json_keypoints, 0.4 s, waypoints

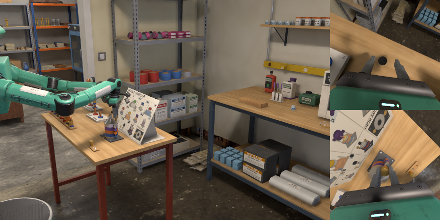R 736 -225 165, -1 -1 -100, -51 -86 1, 24. L 837 327 65, 47 27 -84, 49 -87 -1, 58. Base. Camera 331 -2049 788, 36 88 -30, 93 -38 0
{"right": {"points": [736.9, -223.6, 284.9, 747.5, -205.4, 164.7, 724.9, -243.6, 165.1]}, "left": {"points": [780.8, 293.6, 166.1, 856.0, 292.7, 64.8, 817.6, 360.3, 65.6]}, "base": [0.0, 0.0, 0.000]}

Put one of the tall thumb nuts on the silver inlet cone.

{"right": {"points": [737.0, -224.0, 286.9, 733.0, -215.0, 166.9, 739.5, -234.0, 166.9]}, "left": {"points": [780.8, 293.3, 166.5, 856.1, 292.4, 65.3, 817.8, 360.0, 66.1]}, "base": [0.0, -0.1, 0.000]}
